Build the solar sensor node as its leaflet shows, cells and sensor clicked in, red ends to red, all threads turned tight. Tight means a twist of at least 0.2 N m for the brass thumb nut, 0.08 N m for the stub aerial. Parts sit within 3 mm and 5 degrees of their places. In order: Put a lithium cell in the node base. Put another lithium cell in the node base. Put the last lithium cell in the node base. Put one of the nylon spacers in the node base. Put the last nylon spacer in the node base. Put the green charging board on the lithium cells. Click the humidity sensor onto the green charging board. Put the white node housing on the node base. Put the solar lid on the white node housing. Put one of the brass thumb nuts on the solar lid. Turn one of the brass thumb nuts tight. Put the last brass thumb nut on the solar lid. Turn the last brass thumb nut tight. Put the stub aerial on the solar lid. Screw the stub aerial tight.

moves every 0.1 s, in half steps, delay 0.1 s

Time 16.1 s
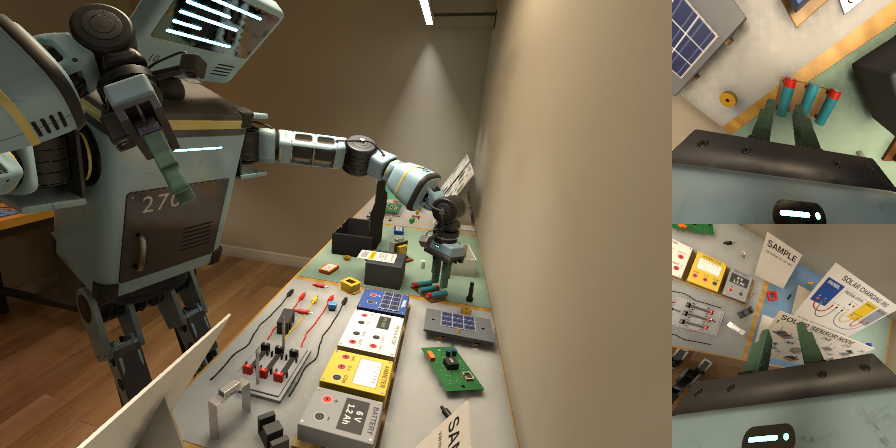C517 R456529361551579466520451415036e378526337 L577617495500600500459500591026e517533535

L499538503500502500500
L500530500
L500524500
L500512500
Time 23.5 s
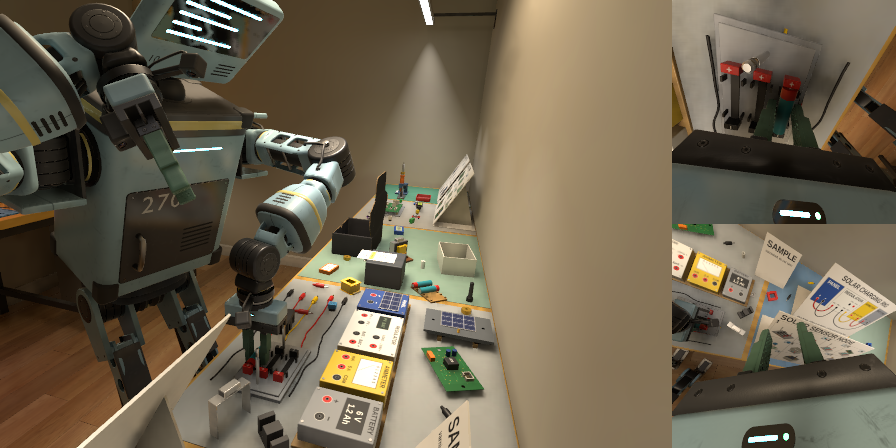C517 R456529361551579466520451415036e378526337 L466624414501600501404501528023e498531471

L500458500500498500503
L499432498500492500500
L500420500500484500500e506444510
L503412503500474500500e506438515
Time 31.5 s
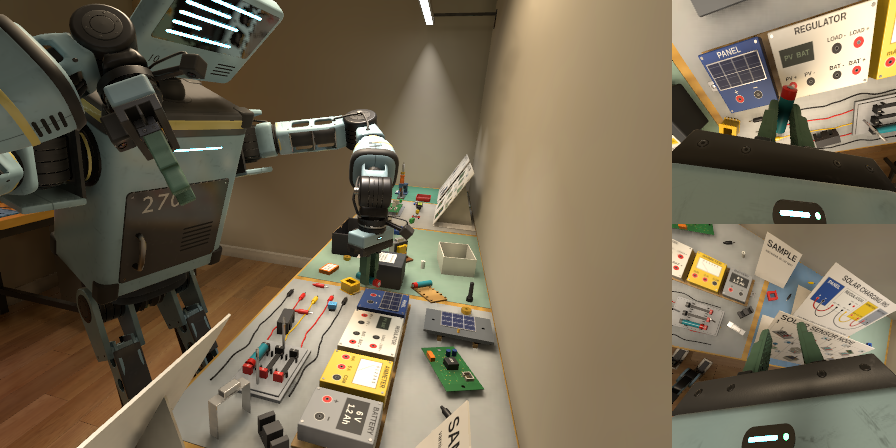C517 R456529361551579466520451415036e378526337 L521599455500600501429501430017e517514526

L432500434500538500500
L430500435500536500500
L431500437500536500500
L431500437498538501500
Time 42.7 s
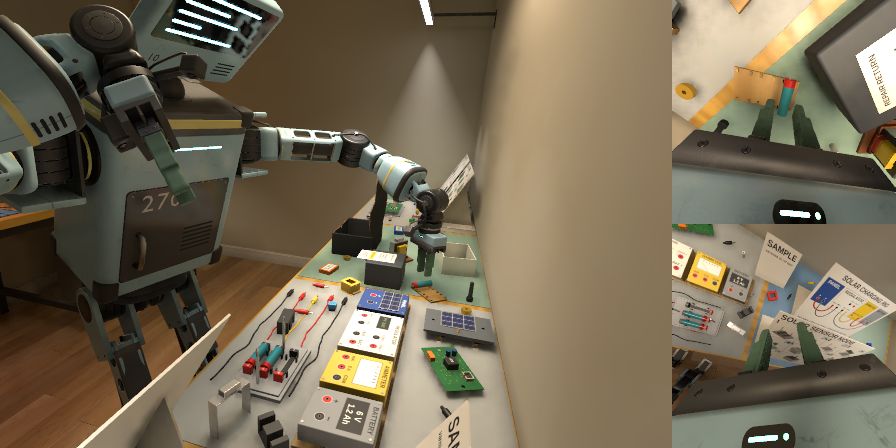C517 R456530361551579466520451415036e377526337 L570615511500600501461500592026e513529554

L500536504
L498544505
L500538504
L501530502
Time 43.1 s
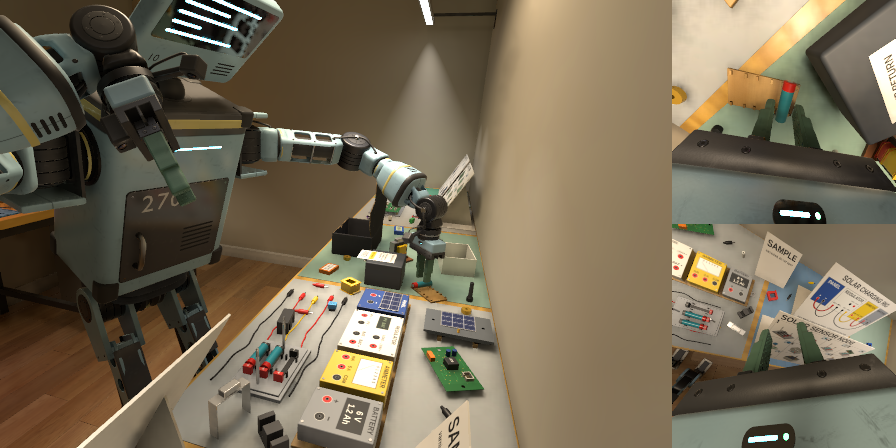C517 R456530361551579466520451415036e377526337 L570621512500600501461500592026e513532553

L500522500
L499512498
hold
hold
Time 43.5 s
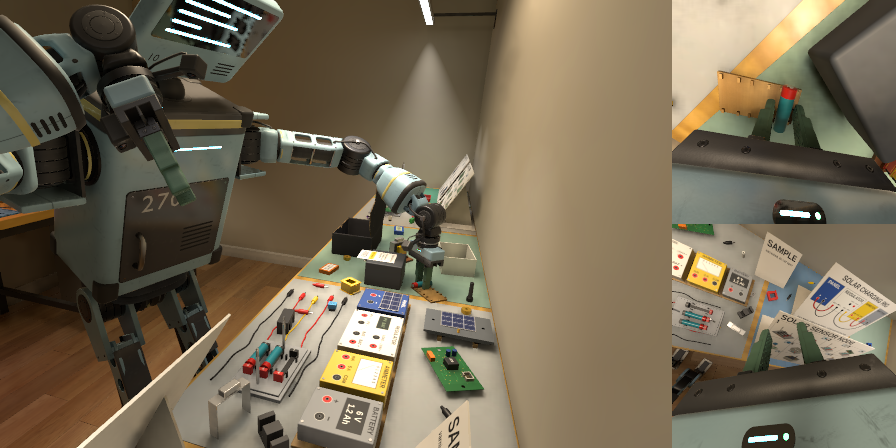C517 R456530361551579466520451415036e377526337 L570626512500600500461500592026e514535551

L500500500500500500474
hold
hold
hold
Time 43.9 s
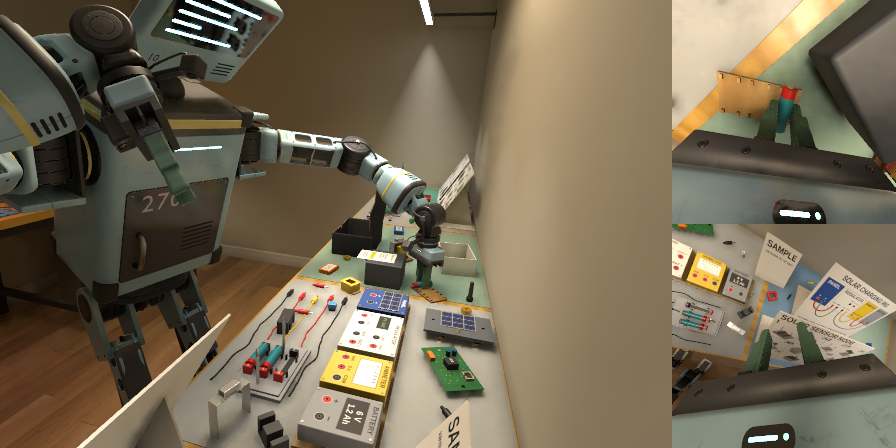C517 R456530361551579466520451415036e377526337 L570626512500600500461500592017e514535551

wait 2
L500484500
L500466500
L500446500
L500432500500498500500e496464517
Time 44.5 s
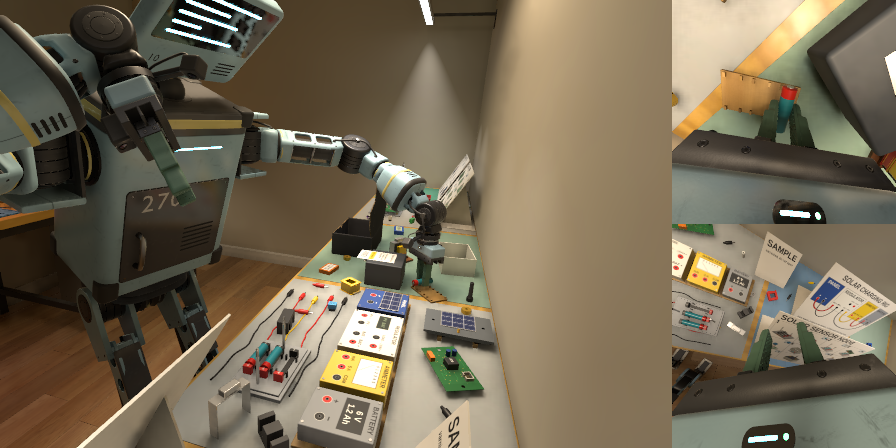C517 R456530361551579466520451415036e377526337 L570622512500600500461500592017e513533553

L497414499500490500500
L492406490501484502500
L472424466501482502500
L450452442501482502500
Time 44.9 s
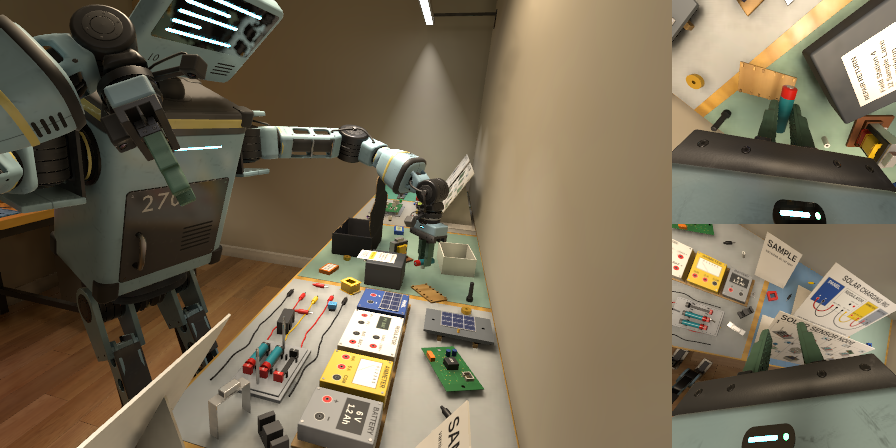C517 R456530361551579466520451415036e377526337 L569605511500600500455500589017e512525557

L436478428500482500500
L433492421500484500500e507484480
L430500420501484502500
L430502420500484500500
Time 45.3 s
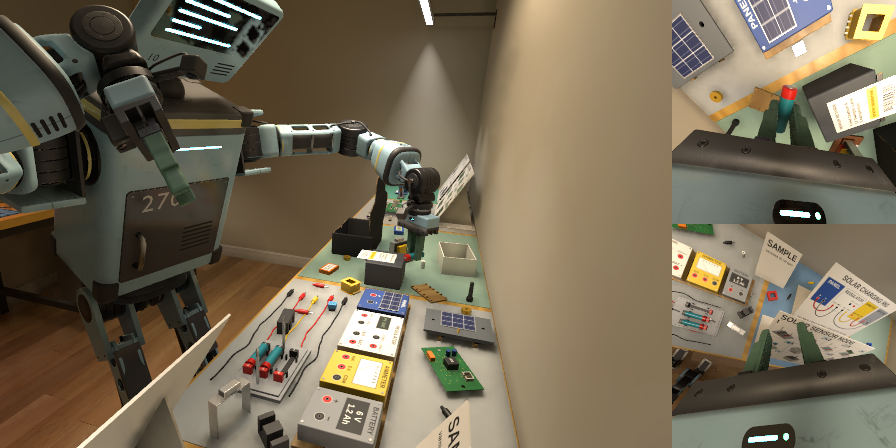C517 R456530361551579466520451415036e377526337 L556598497501600501444500583017e512521556

L430502420500482500500
L430500420500482500500
L430500420500484500500e513488446
L432500419498484501500e512486442
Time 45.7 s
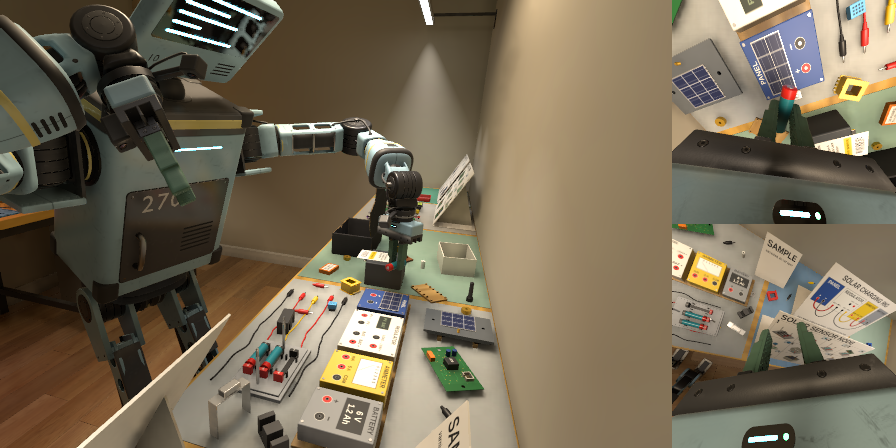C517 R456530361551579466520451415036e377526337 L541599479501600501434500575017e515519547

L432500419499484503500
L430500420501484502500
L431502422500484500500
L431500422500484500500
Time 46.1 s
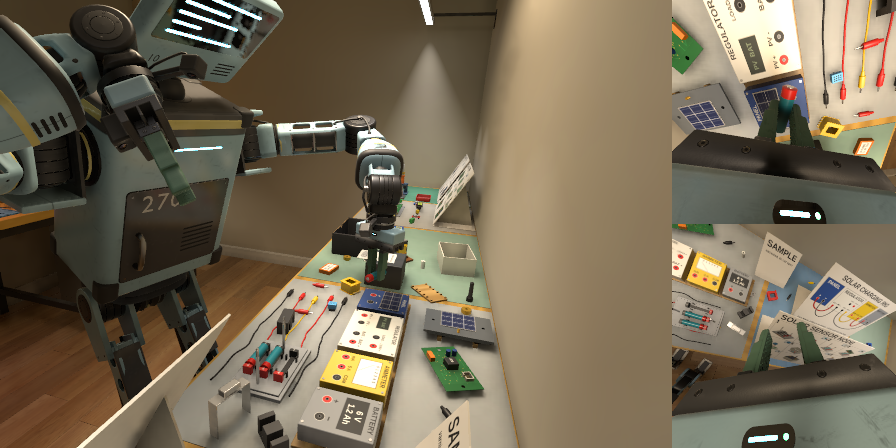C517 R456530361551579466520451415036e377526337 L527599462500600501425499566017e517518533

L430500420500484500500e499494419
L432500419500482500500e494494417
L432500419500482500500e489498416
L430498420498484501500e485500416
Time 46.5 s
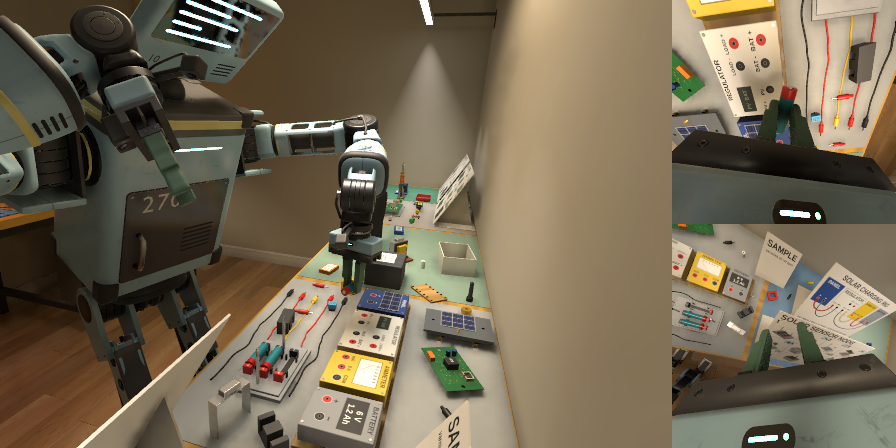C517 R456530361551579466520451415036e378526337 L512599444501600501418500557017e517517516

L431502422498484501500
L433500421500484500500
L430500420500484500500
L430502420499484498500
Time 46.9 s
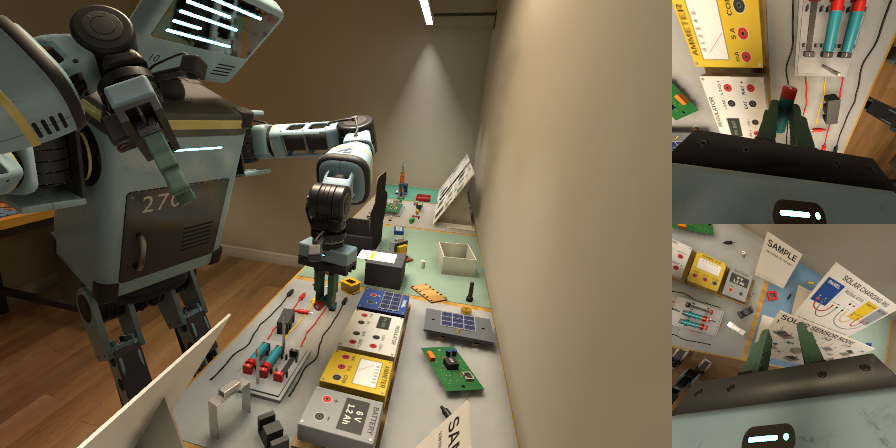C517 R456530361551579466520451415036e377526337 L497599427500600501411500546017e513518497

L435514426499482498500
L442532434498482501500
L467556459498484501500e470532451
L488574485500488500500
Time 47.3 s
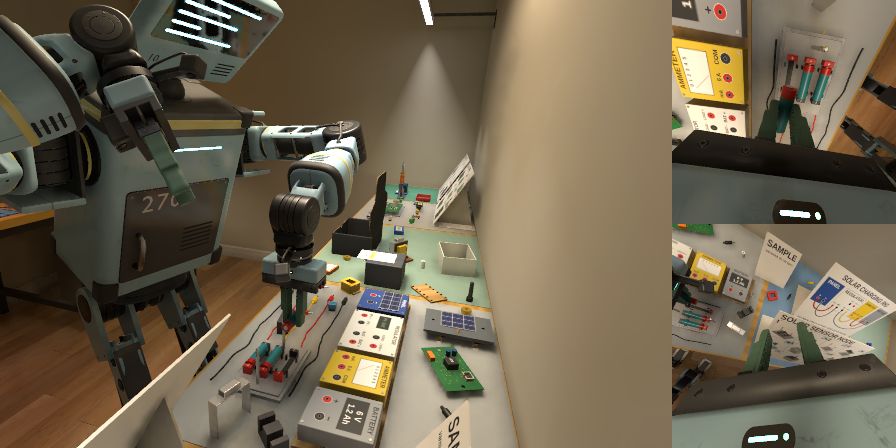C517 R456530361551579466520451415036e377526337 L483602411501600501406500534017e505522480

L500566500
L501546502498498501500
L502522499
hold
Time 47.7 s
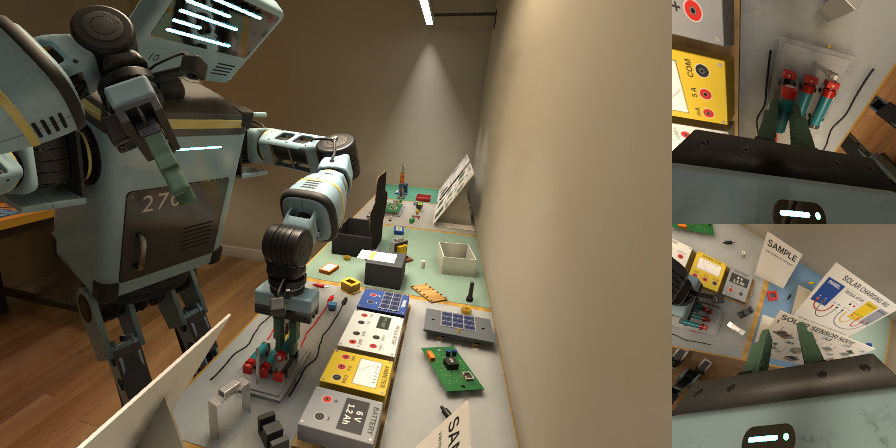C517 R456530361551579466520451415036e377526337 L481616409500600501404500528017e502529476

hold
hold
L501506502502500499500
L501512504
L499518503501500497500
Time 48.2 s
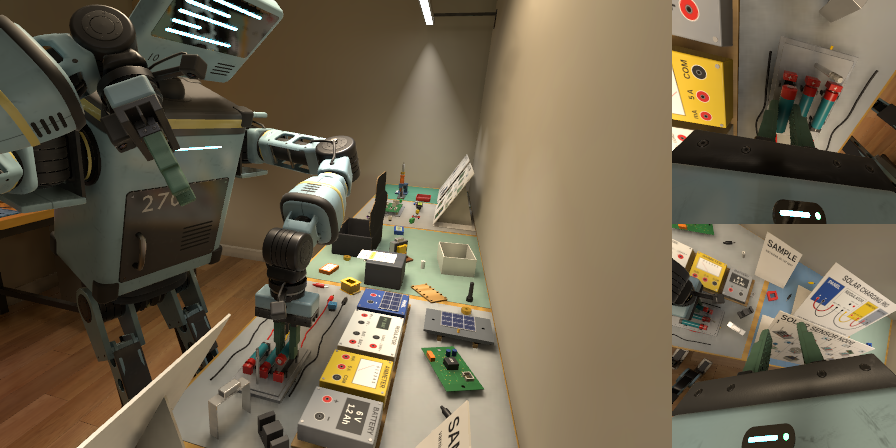C517 R456530361551579466520451415036e377526337 L481617409501600501404500528017e502530476

L501520502
L501524502
L501524502
L501528502
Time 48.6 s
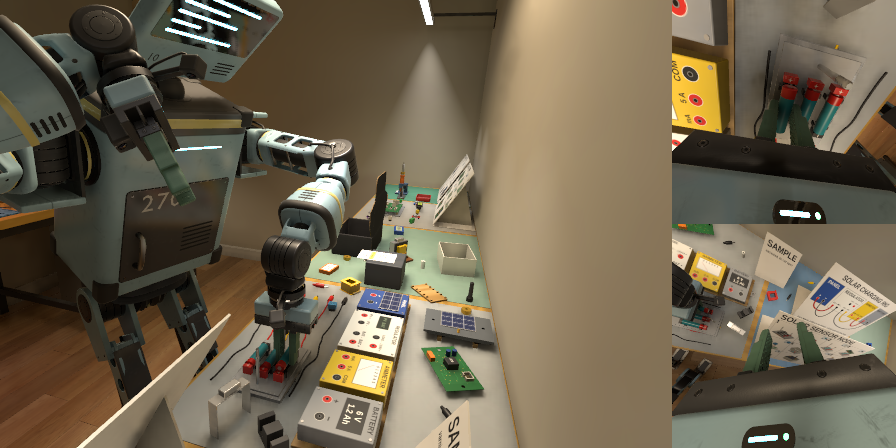C517 R456530361551579466520451415036e377526337 L481621409502600501404501528017e501532475

L499528503
L500528504
L500532504503500501500
L500534504
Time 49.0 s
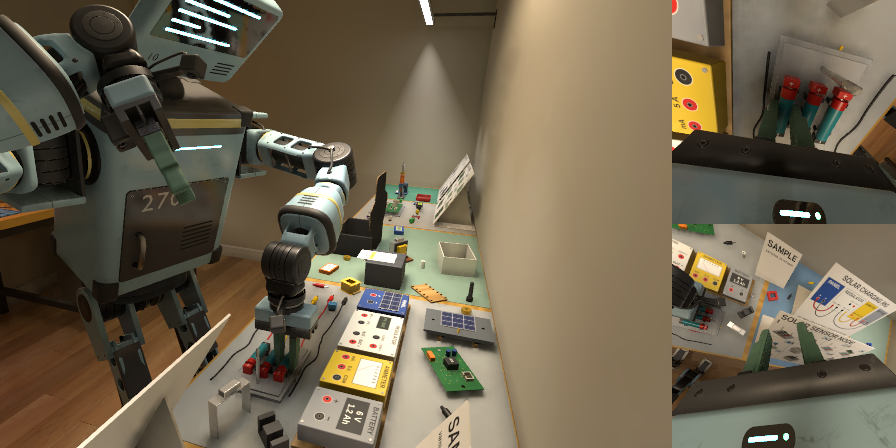C517 R455530362551579466520451415036e377526337 L481623409502600500404502528017e501534475

hold
hold
hold
L500514504
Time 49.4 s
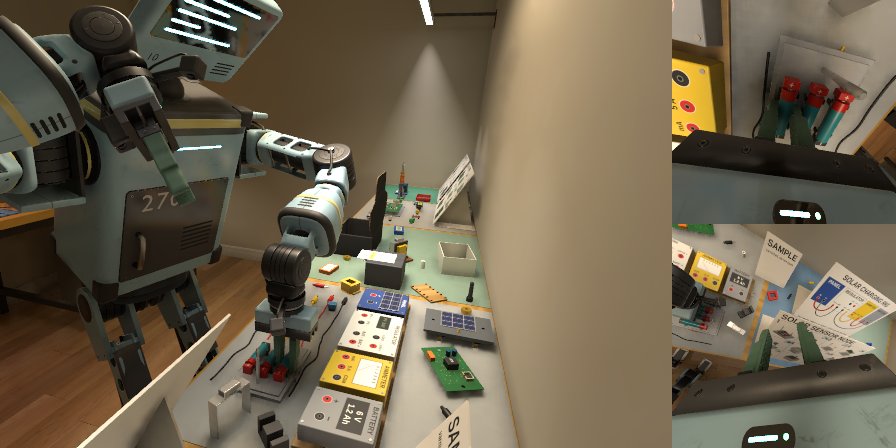C517 R455530362551579466520451415036e377526337 L481624409502600501404501528017e500535475

L500504504503500501510
L500500504503500501506
hold
hold
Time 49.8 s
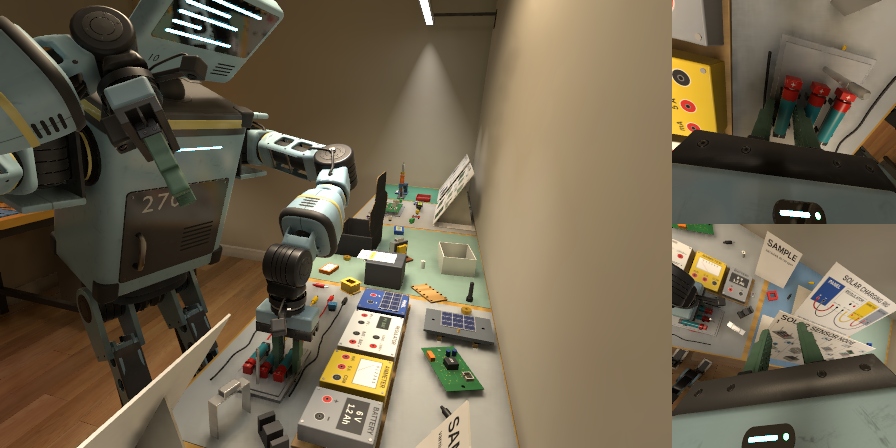C517 R456530361551579466520451415036e377526337 L482624409501600501404501528027e501535475

hold
hold
L500482500
L500458500500498500504
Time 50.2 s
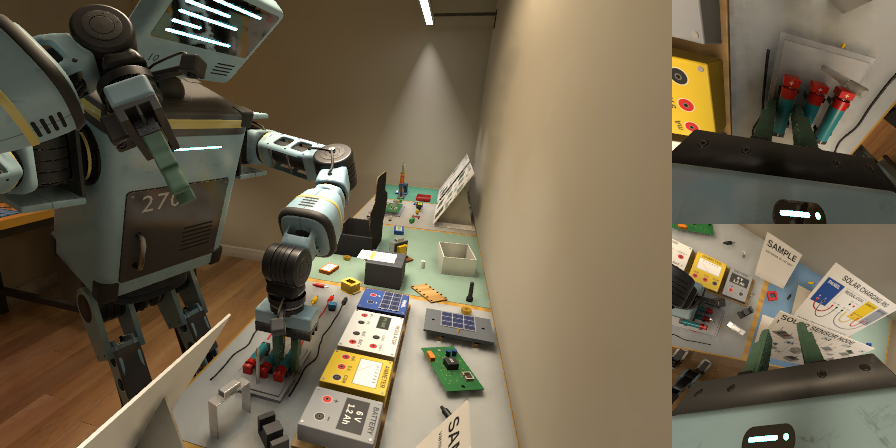C517 R456530361551579466520451415036e377526337 L481624410501600502404501528023e501534475

L500436500500492500500
L498428501502484499500
L502430506504474499500
L507442512506466498500
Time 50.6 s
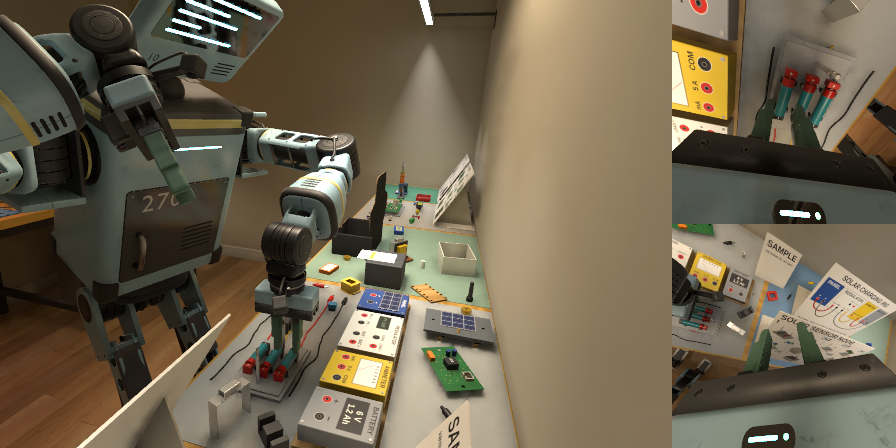C517 R456530361551579466520451415036e377526337 L481612410502600502402501522027e502527476

L518460525505464496500e511462517
L528478539505464496500
L537490550505464496500
L541496557504464494500
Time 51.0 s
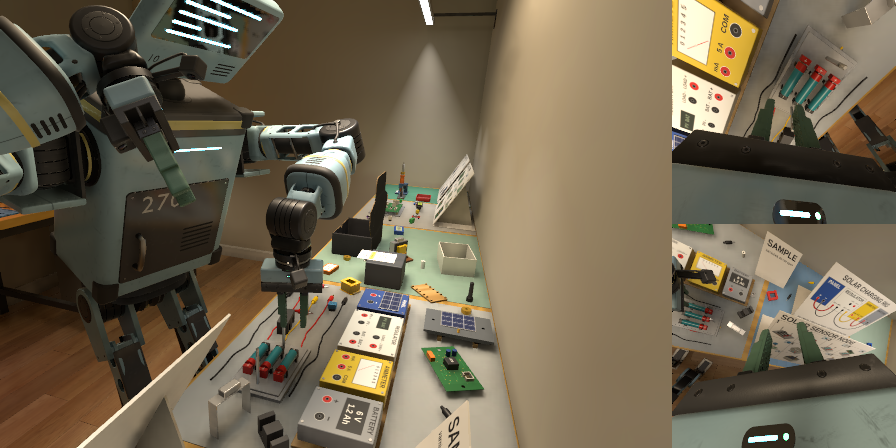C517 R456530361551579466520451415036e378527337 L485603415503600506400503496027e505519480

L543502561504464494500
L542500559504464494500
L542500559504464494500
L542500559504464494500
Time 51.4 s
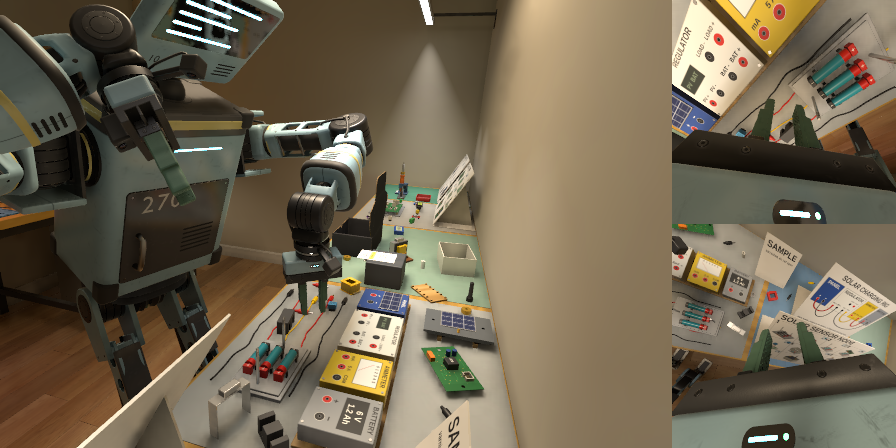C517 R456530361551579466520451415036e378526337 L494602427505599509405508470027e510516491

L542500559504464494500e514482548
L540500560504464494500
L539500558504464494500
L540502560504466494500
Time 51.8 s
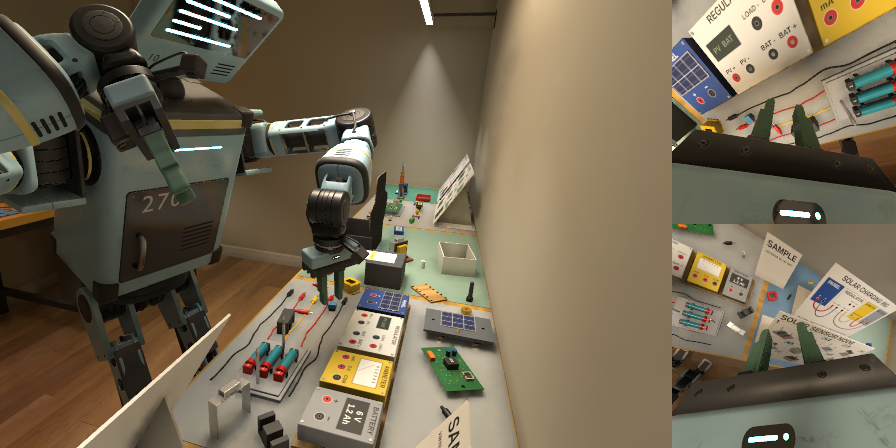C517 R456529361552579466520451415036e377526337 L503602440507599513417513445027e513513501

L542500559504466494500
L542500559504464494500
L542500559504464494500
L540498560504464494500
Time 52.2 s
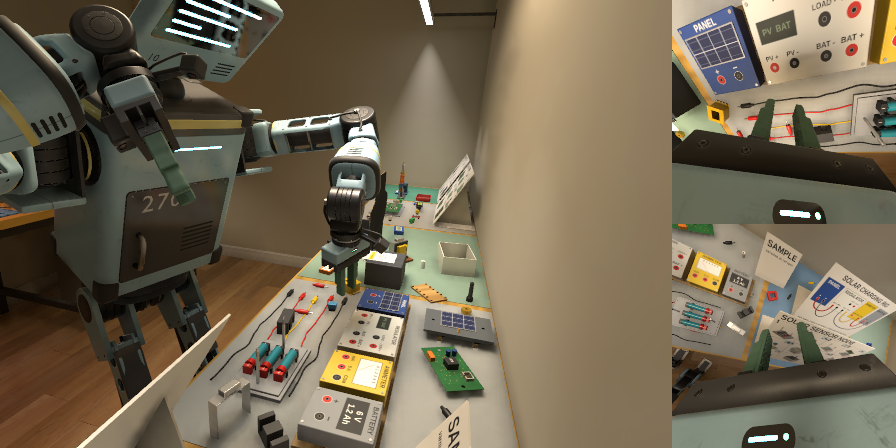C517 R456530361551579466520451415036e377526337 L512602453507598518435518426027e516512512

L539498558504464494500
L540500560504464494500
L540500560503466492500e504512554
L542500559503466492500
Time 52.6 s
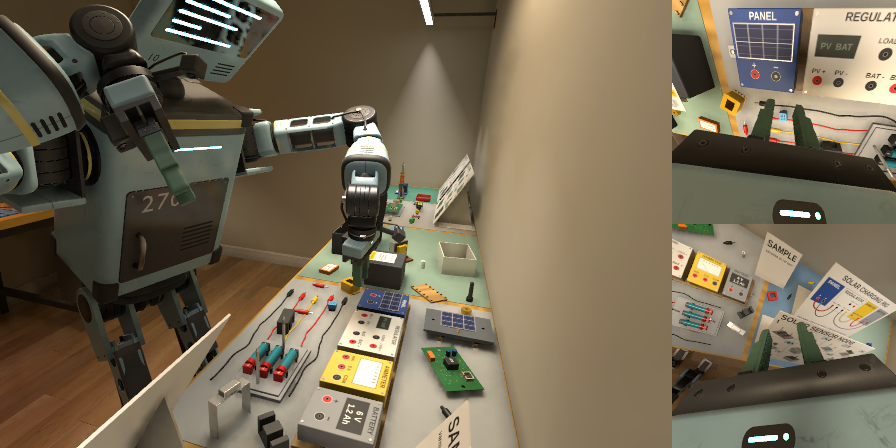C517 R456530361551579466520451415036e377526337 L520602466506597522459522412027e517512522

L540500560503464492500
L542500559503464490500e498510550
L542500559503466490500e498520550
L540500560505466490500e497516546
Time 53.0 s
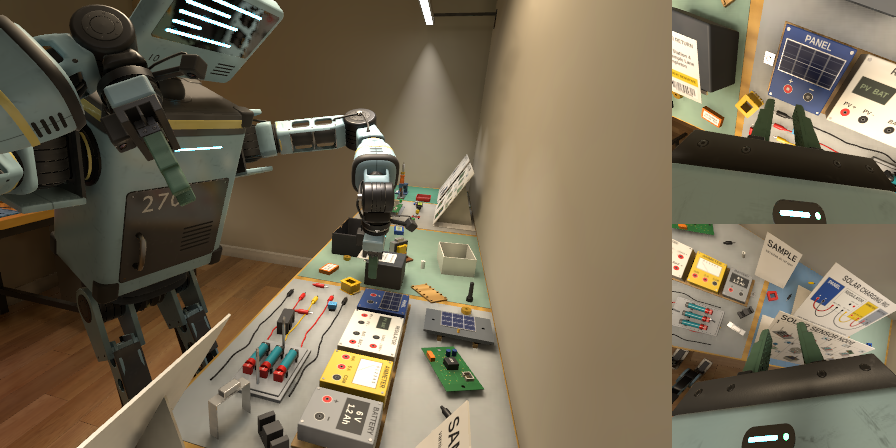C517 R456530361551579466520451415036e377526337 L529601479506597525485526405027e517514534

L542498559504466488500e494508541
L542498559502466489500
L540500560502466489500e491516544
L542500559504466488500e492518540
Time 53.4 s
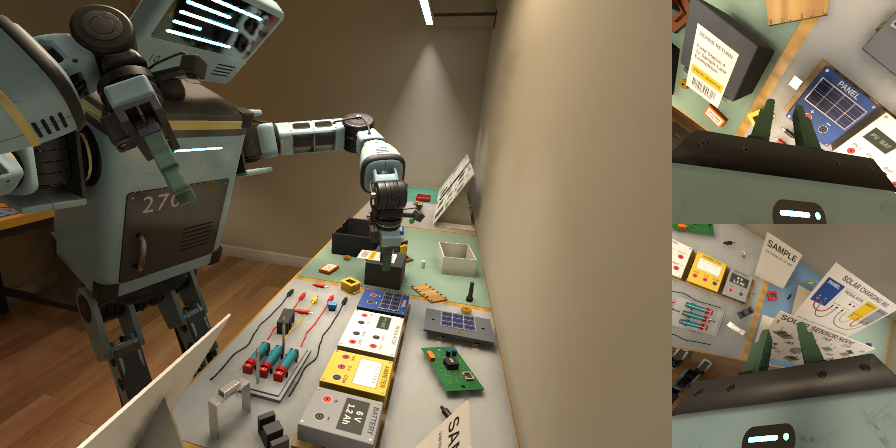C517 R456530361552579466520451415036e377526337 L538601492506596529512528405027e516517544

L542500559503466486500
L542500559503466486500
L542498559503466486500
L539498558503466486500
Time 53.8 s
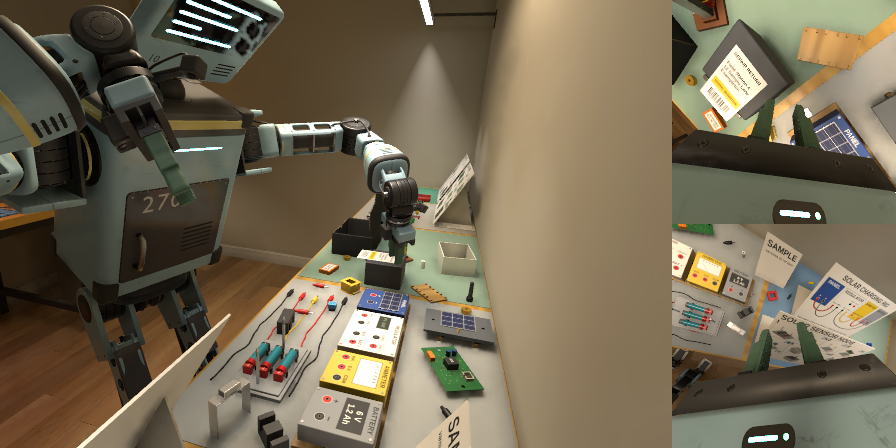C517 R456530361551579466520451415036e377526337 L547601505508594533539527412027e514520552

L539500558503466486500
L542500559503468486500
L540500560504468488500
L539498558504466488500
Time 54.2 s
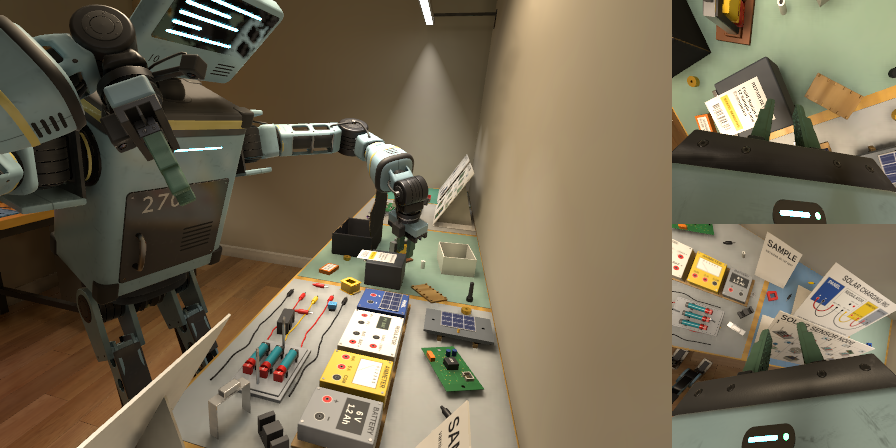C517 R456530361551579466520451415036e377526337 L556601517509593536562524425027e512521557

L541498557503466486500
L542500559503466486500
L540500560503466486500
L540500560503466486500
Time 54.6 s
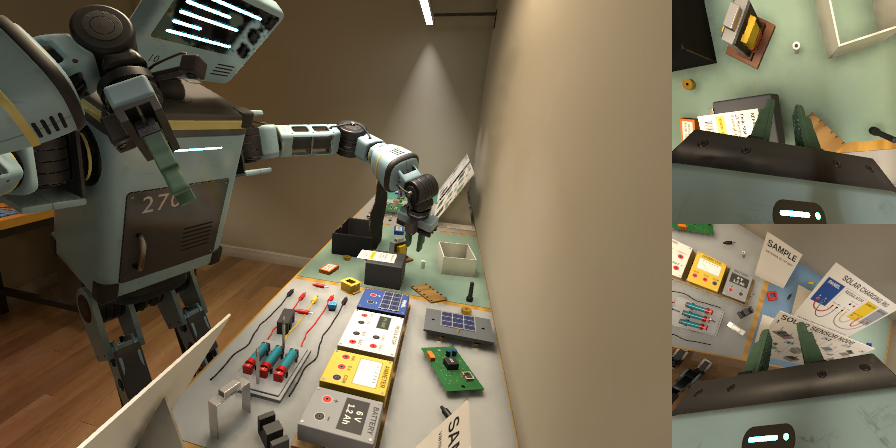C517 R456530361551579466520451415036e377526337 L566601532508591541583517447027e511523560

L539498558503468486500
L539498558503468486500
L539502556503466486500
L537508550503466486500
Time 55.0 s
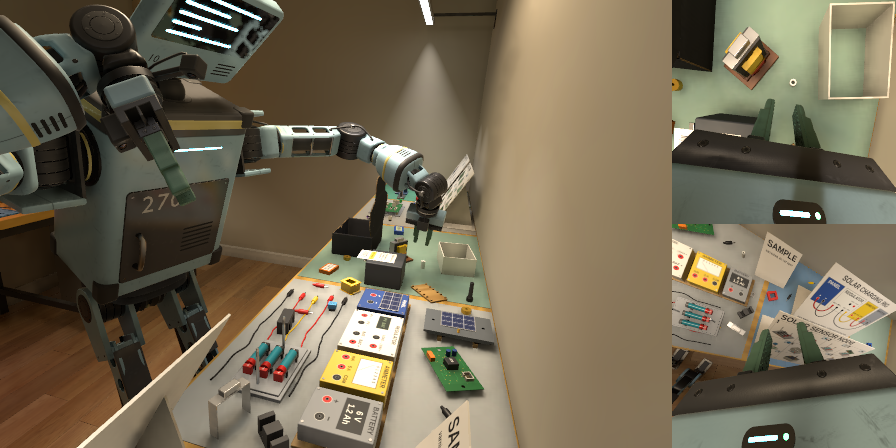C517 R456530361551579466520451415036e377526337 L574600543506589544594510467027e511524560

L523530532503472486500
L510550513502478489500
L504552505502488493500
L503540501
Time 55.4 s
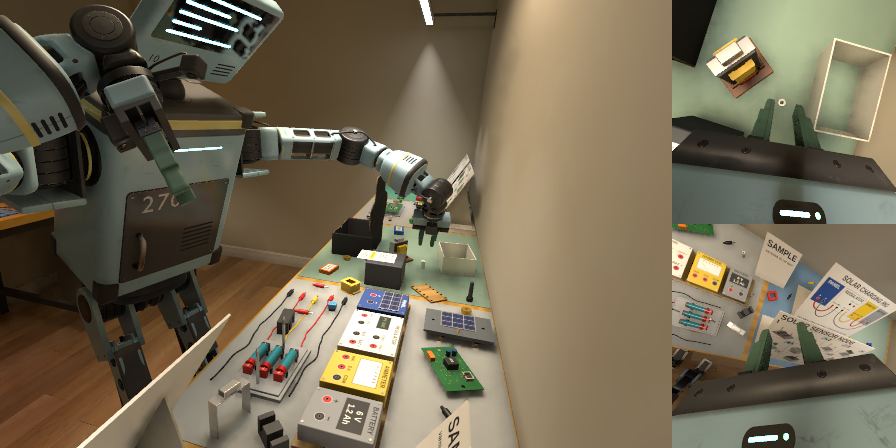C517 R456530361551579466520451415036e377526337 L579606550505588547599501488027e512528557

L500522500
hold
L499500498
hold
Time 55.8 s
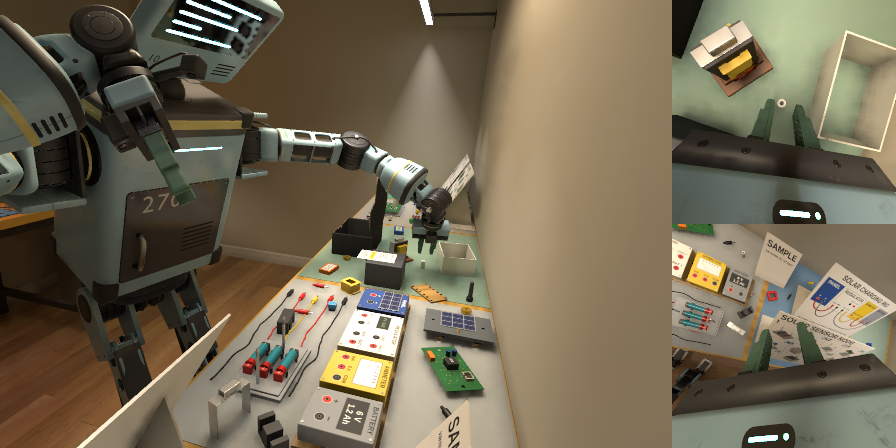C517 R456530361551579466520451415036e377526337 L579612551505588548599500490027e513531555

L500504500
L501520508500498500500
L501538515
L499544513
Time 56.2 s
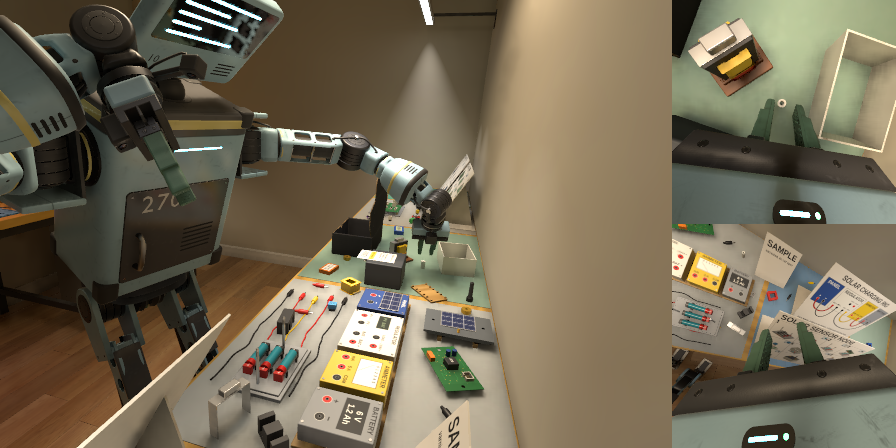C517 R456530361551579466520451415036e377526337 L579614551505588548599500490027e513532554

L499540509
L501532504
L501524502
L499512498
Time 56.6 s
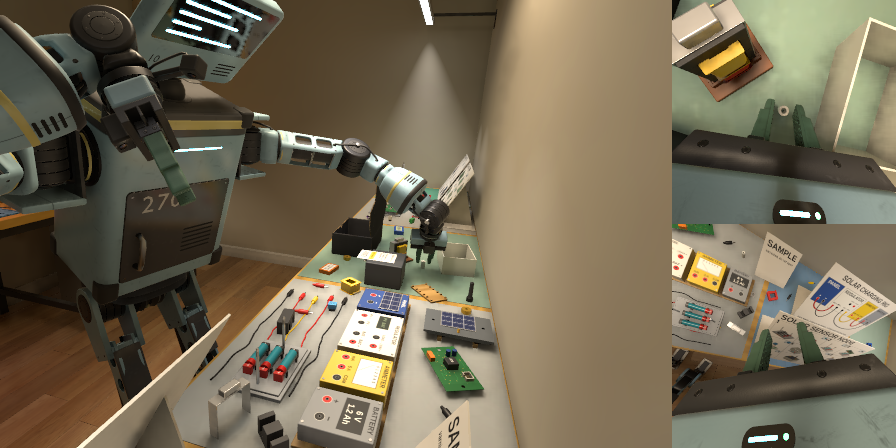C517 R456530361551579466520451415036e377526337 L579622553505588548600500490027e513537552

L500504500
hold
hold
L500500500500500500473
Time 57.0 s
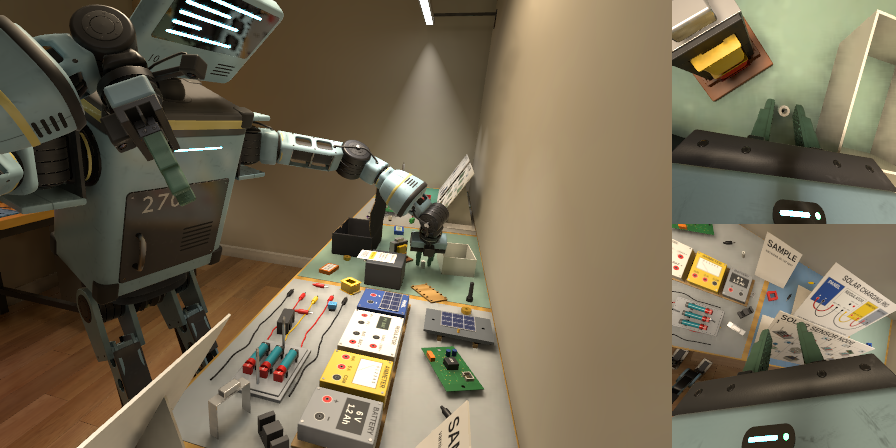C517 R456530361551579466520451415036e377526337 L579624553505588548600500490027e513538551

hold
hold
hold
hold
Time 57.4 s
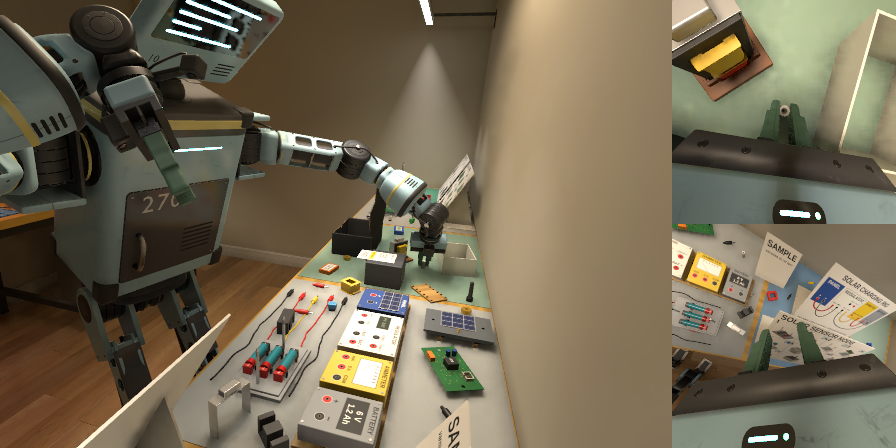C517 R456530361551579466520451415036e377526337 L579624553505588548600500490012e513538551

hold
L500484500
L500466500
L500448500498504501500
L499438498498510505500
L499434498495518510500
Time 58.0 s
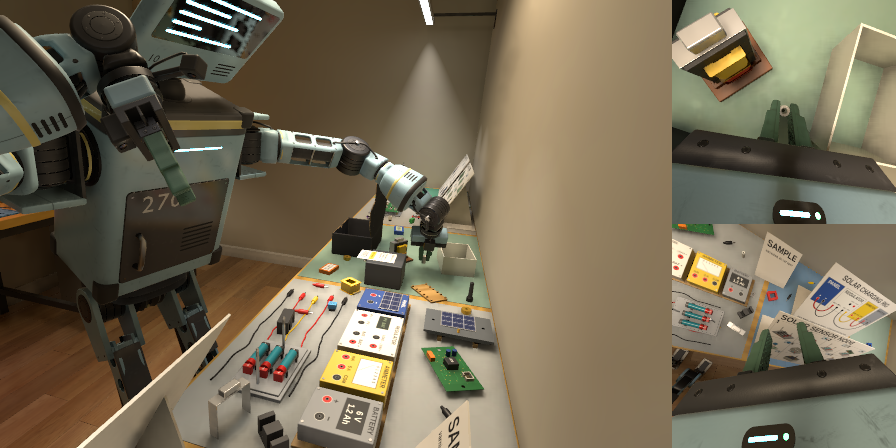C517 R456530361551579466520451415036e377526337 L579617553505588547599500489012e513534555

L499438498493526516500e492466523
L497442497492530518500
L495446493492532518500
L491456488493532516500
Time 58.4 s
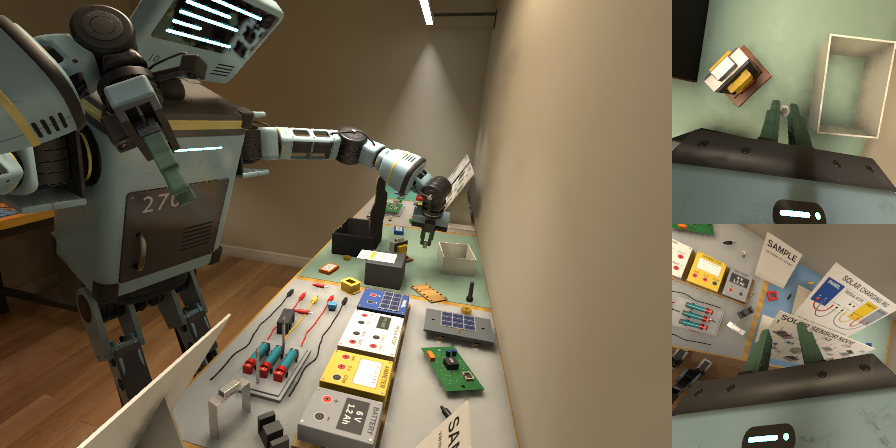C517 R456530361551579466520451415036e377526337 L579604553504591542595509472012e511527560

L486464480492532514500
L478472472492532514500
L474482465491532514500
L467492459490534513500
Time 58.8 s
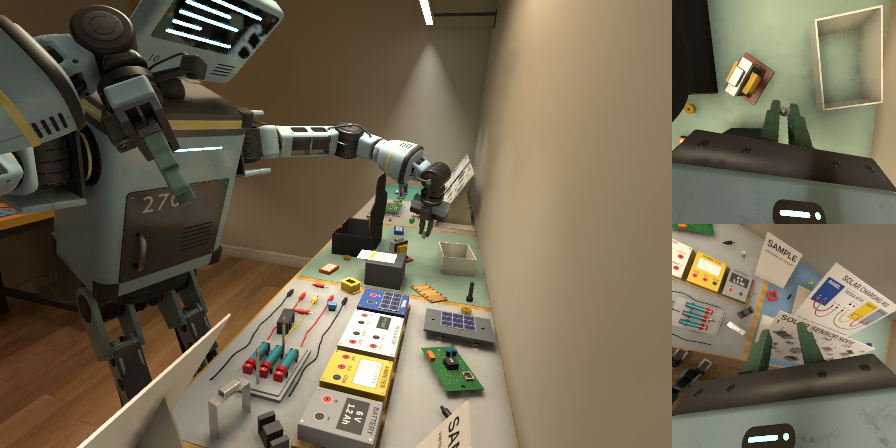C517 R456530361551579466520451415036e377526337 L576595549503593536584517449012e508524564

L463498454492534512500
L462500452492534512500
L462502452490532513500
L462502451489532511500e495496508
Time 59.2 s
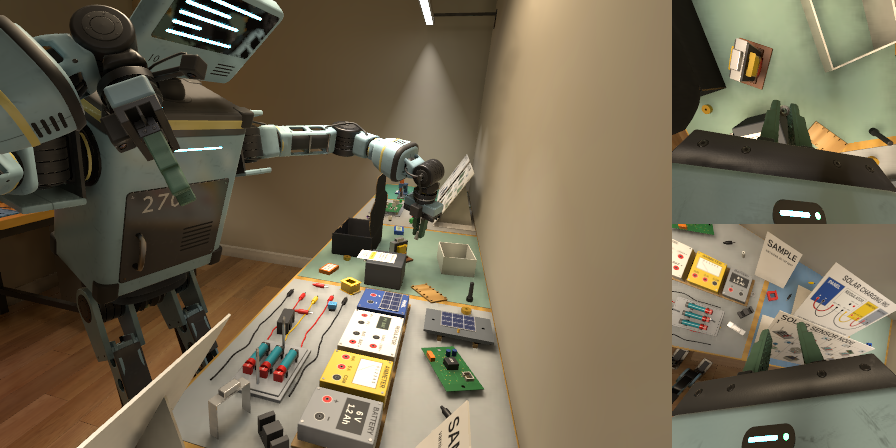C517 R456530361551579466520451415036e377526337 L568594539503596529567520428012e506523568

L460502451491534510500e499492503
L460500451492534512500
L460500451490532513500
L462500451489534511500
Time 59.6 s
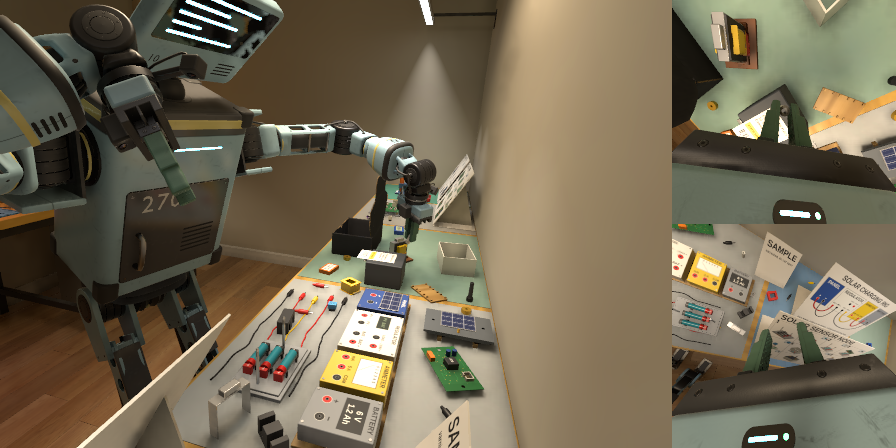C517 R456530361551579466520451415036e377526337 L560595528501597522545519413012e506522569

L460502453491534510500
L460502451490534508500
L462500451490534508500
L462500451490534508500
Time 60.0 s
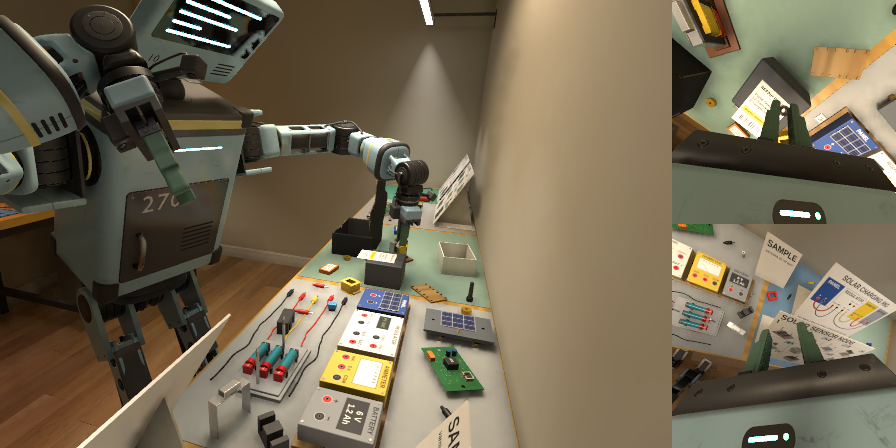C517 R456530361551579466520451415036e377526337 L551595518499599515520515403012e506522569

L462500451490534506500
L460500451489534504500
L460502451490534506500e506494489
L460502451490534506500
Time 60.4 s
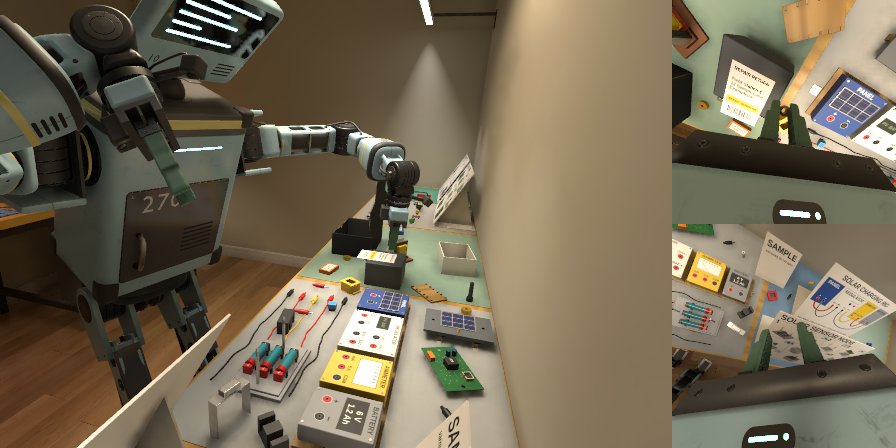C517 R456530361551579466520451415036e377526337 L543595507497600508494508401012e506523568

L462500451489534504500
L462500451488534502500
L460500451488536502500
L460500451486536503500
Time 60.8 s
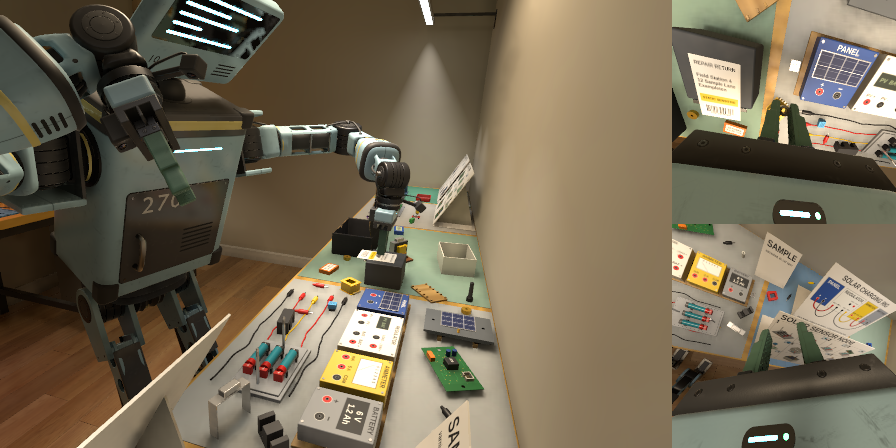C517 R456530361551579466520451415036e378526337 L534595496495600501468500405012e508522565

L460500451488534502500
L462500451487534501500
L462500451487534501500e508496482
L462500451487534501500e509494479
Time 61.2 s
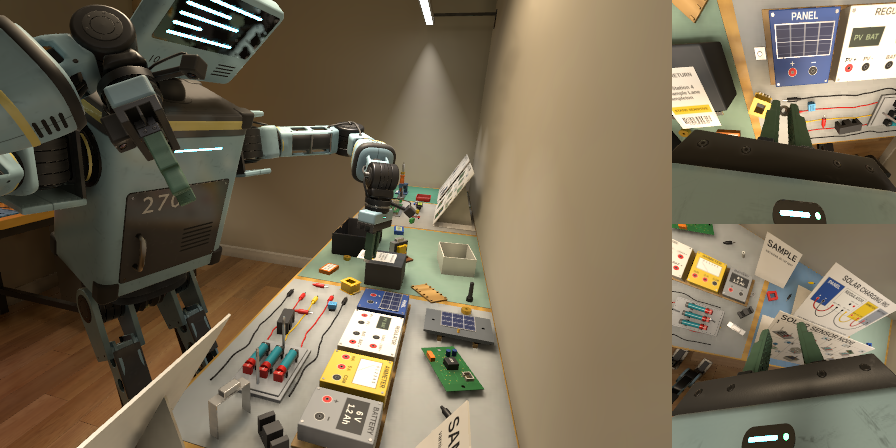C517 R456530361551579466520451415036e378527337 L525595486493600494444491418012e510523562

L462500451487534499500
L460502453487534499500
L460498451487534499500
L460500451488534496500
